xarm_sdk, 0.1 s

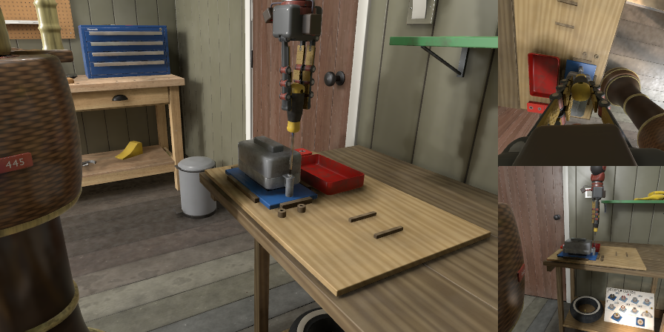R 519 450 248, 0 0 -100, -13 -99 0, 31. Base. Camera 956 -169 377, -63 69 -34, 74 67 0
arm.set_servo_cartesian([518.8, 450.0, 248.5, 180.0, 0.3, -7.2])
arm.set_gripper_position(197)
base.move(0.0, 0.0, 0.0)

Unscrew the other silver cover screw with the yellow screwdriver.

arm.set_servo_cartesian([519.3, 451.2, 244.4, 179.9, 0.4, 22.8])
arm.set_gripper_position(138)
base.move(0.2, -0.1, 0.0)
